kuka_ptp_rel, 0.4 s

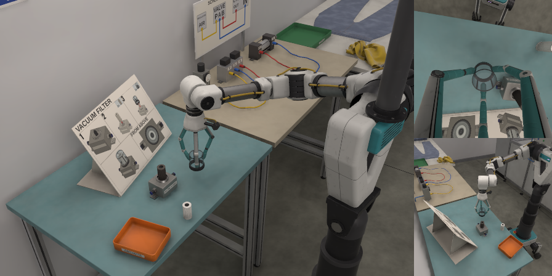R joints 68 16 -77 90 69 -96 -6, 587 28 87, 0 1 -100, 23 97 1, 45, tips 0 -27 198, 28 15 200, -23 15 199. Torso joints 476. Camera -331 882 1079, 58 -57 -58, -72 -70 -3

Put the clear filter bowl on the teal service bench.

PTP_REL {A1 -2.98, A2 0.37, A3 -1.63, A4 -1.42, A5 -2.78, A6 3.22, A7 -1.21}
GRIP(30.0)
